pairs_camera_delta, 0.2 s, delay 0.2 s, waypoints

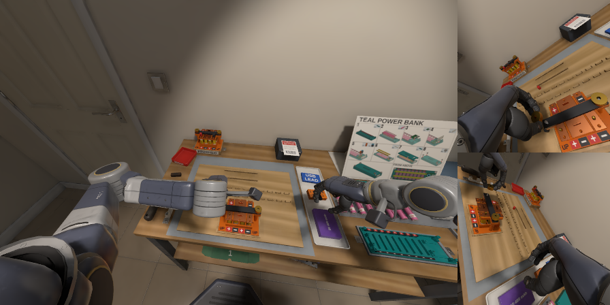R 308 164 488, 0 72 69, -51 -60 62, 30, tips 15 24 125, 24 69 125, 7 69 125, -10 40 66, -21 39 60. L -24 161 537, 1 72 69, 2 69 -72, 18, tips 15 -29 125, 23 -62 125, 6 -62 125, -10 -42 57, -21 -41 52. Base. Camera 1463, 0 -72 -69

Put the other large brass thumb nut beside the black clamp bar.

R: position x=+0 y=+0 z=+0 grip=-1 thumb thumb_x=+0 thumb_y=+0 thumb_z=+0 index index_x=+0 index_y=+0 index_z=+0 middle middle_x=+0 middle_y=+0 middle_z=+0 ring ring_x=+0 ring_y=+0 ring_z=+0 little little_x=+0 little_y=+0 little_z=+0 | L: position x=+4 y=+16 z=+5 rotation rx=+0.0 ry=-2.2 rz=-2.0 grip=-14 thumb thumb_x=+0 thumb_y=-1 thumb_z=-1 index index_x=+0 index_y=+0 index_z=-1 middle middle_x=+0 middle_y=+3 middle_z=-1 ring ring_x=+0 ring_y=+2 ring_z=+4 little little_x=+0 little_y=+1 little_z=+3 | base forward=+0 left=+0 turn_left=+0.0
